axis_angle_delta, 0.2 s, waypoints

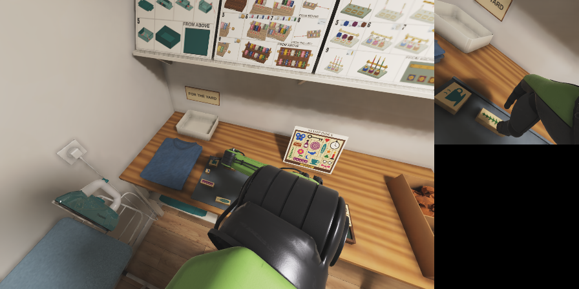R 357 -519 79, 1 -5 -100, 34 -94 5, 17, tips 15 25 125, 15 69 125, 6 44 74, -10 40 66. Base. Head -52 49. Camera 98 -62 828, 41 -52 -75, -78 -62 0

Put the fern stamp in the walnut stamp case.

position: 0.1 0.0 -0.5; rotation: 0.70 0.71 0.02 0.1; gripper: 1.8; thumb: 0.0 -0.1 -0.1; index: 0.0 0.2 0.0; middle: 0.0 0.0 0.0; ring: 0.0 0.0 -0.1
base: 0.0 0.0 0.0
head: 0.1 0.0
